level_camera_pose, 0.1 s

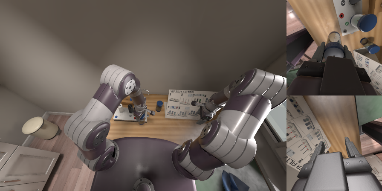R 389 658 288, 0 100 0, -28 0 -96, 68. L -18 706 320, 2 100 1, 56 -2 83, 58. Base. Camera 938, 0 81 59, 100 0 0
R597664322500600500472500404068 L495677330502600501556498583058 B500500500

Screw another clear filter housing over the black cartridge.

L484671337500600501556499583048
